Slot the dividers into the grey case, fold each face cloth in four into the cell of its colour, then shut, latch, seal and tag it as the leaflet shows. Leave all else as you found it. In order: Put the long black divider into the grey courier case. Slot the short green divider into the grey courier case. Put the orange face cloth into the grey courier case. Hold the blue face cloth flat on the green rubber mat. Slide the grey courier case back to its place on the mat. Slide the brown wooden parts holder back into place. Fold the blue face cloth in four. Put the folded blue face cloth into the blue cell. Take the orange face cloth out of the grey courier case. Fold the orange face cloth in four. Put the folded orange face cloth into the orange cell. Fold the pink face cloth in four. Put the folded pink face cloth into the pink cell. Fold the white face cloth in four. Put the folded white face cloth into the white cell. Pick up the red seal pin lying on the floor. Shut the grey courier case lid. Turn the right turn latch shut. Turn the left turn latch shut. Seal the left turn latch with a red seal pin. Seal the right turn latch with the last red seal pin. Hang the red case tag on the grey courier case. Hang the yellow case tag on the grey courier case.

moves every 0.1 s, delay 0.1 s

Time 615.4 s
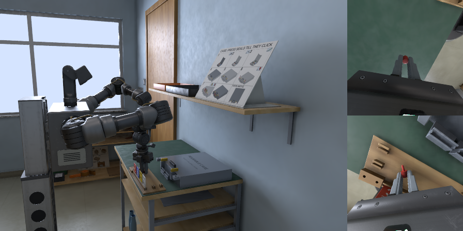C510 R459644596506599512590500457014e486547543 L455617670500600500407500462014e403524693

R501472497
R503469497500501501500
R506470494501503503500 L500500499
R511473492501505506500 L501500498
R516476490501508509500 L502500497
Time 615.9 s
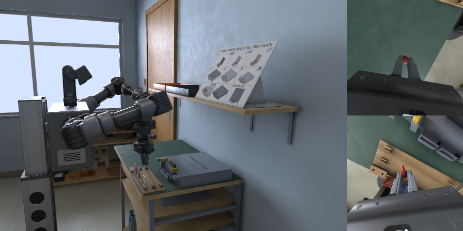C510 R461629594504599513589503455014e485536538 L455617670500600500407500462014e403524693

R519478489501510511500 L502500496
R520479488501510511500 L501500497
R521480489501510511500 L501500497
R519481489501511511500 L501500496
R518482489501511512500 L502500494
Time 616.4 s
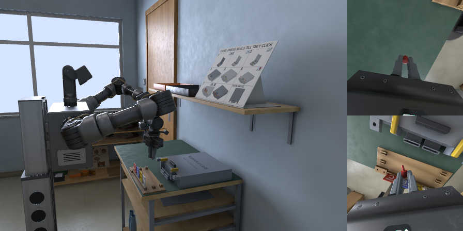C510 R472617588486598516576521439014e490533517 L456617668500600500407500462014e404524692

R516487488501511512500 L503500492
R514492488502512512500 L505501491
R512495489502512512500 L505501490
R511496489501512512500 L506501489
R510497489501511513500 L506501488
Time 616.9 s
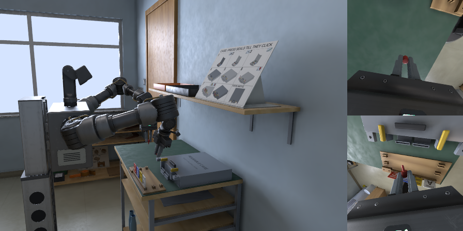C510 R479613582470593523557536427014e492536506 L458617664500600500407500462014e407524691

R510497489501512513500 L505502489
R511496489502512512500 L505502488
R511496490502512512500 L506501488
R511496490502512512500e500509481 L506501488
R511496490501511513500 L505501489
